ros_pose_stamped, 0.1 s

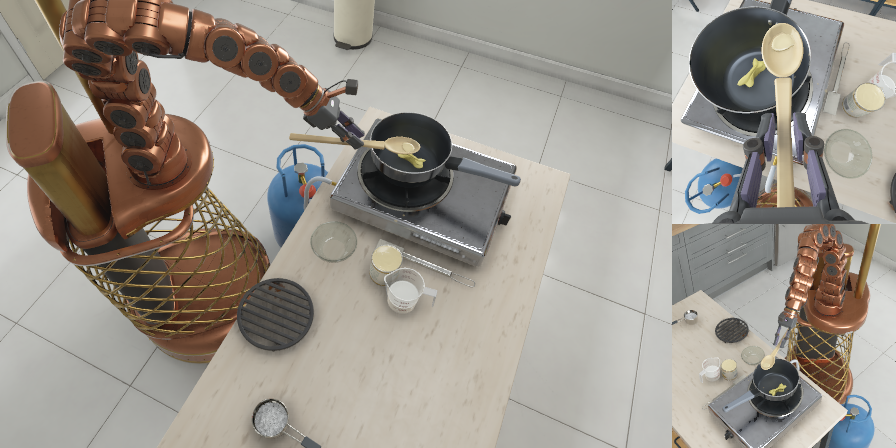R 528 -280 252, 61 -30 -73, -42 -91 2, 20. Camera 223 -995 1085, 18 51 -84, 94 -33 0
pose: {position: {x: 0.5276, y: -0.2796, z: 0.2520}, orientation: {x: 0.909, y: -0.198, z: 0.356, w: 0.090}}
gripper: {position: 0.0201}

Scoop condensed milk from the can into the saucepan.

pose: {position: {x: 0.5416, y: -0.2636, z: 0.2553}, orientation: {x: 0.930, y: -0.180, z: 0.300, w: 0.117}}
gripper: {position: 0.0000}
